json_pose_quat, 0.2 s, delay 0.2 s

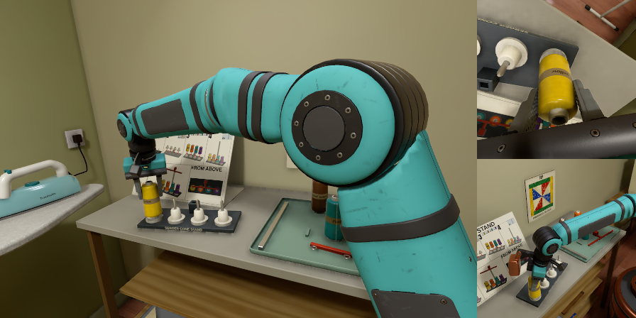R 646 613 100, 24 10 -96, -36 93 1, 47. Camera -54 282 379, 96 8 -25, 7 -100 -6
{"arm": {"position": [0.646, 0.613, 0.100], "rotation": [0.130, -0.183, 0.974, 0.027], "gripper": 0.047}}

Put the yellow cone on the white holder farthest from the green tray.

{"arm": {"position": [0.646, 0.613, 0.098], "rotation": [0.129, -0.183, 0.974, 0.027], "gripper": 0.058}}
